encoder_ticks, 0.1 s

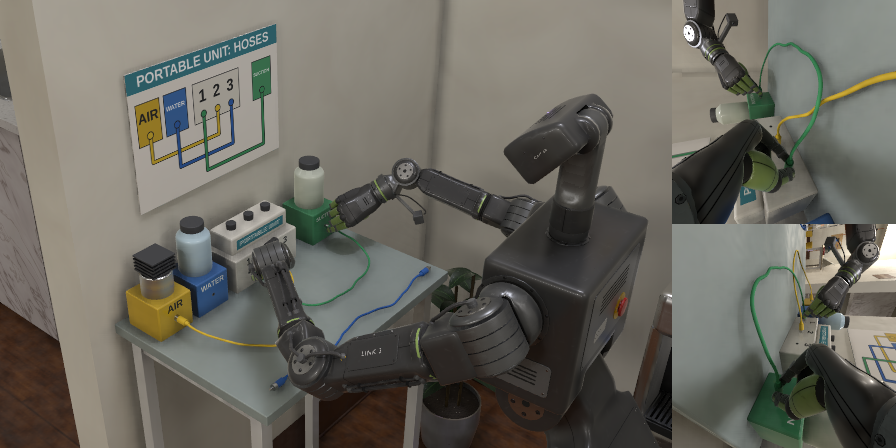R joints 47 36 -30 67 84 -56 -107, 671 -263 898, 74 0 -67, 0 100 0, 2, tips 16 34 124, 16 57 127, 7 45 62, -10 43 56, -22 42 51. L joints 56 12 -50 65 60 -45 -80, 679 -2 896, 74 -3 -67, 7 100 3, 2, tips 14 -35 125, 16 -58 126, 7 -46 63, -10 -43 56, -22 -42 51. Torso joints 409. Base. Camera -345 1144 1935, 50 -70 -51, -81 -59 1
2588,2453,1704,2807,3006,1414,832,2,16,34,124,16,57,127,7,45,62,-10,43,56,-22,42,51,2689,2183,1484,2784,2735,1535,1136,2,14,-35,125,16,-58,126,7,-46,63,-10,-43,56,-22,-42,51,409,0,0,2048

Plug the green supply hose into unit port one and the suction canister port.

2602,2442,1703,2778,3008,1411,816,0,17,47,120,18,43,121,7,45,62,-10,43,56,-21,41,51,2700,2171,1487,2748,2751,1542,1108,0,15,-57,117,20,-38,118,7,-45,63,-10,-43,56,-22,-42,51,409,0,0,2048
